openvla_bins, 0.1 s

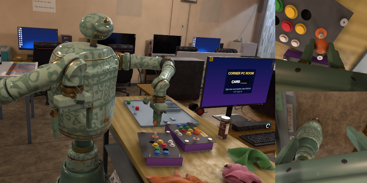R -216 126 795, -6 96 28, -73 15 -67, 110. L 101 167 1256, -7 96 27, -36 -28 89, 29. Base. Camera 1463, 7 -96 -27

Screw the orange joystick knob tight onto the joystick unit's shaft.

128 128 128 128 128 128 255 128 131 129 128 128 128 3 128 128 128
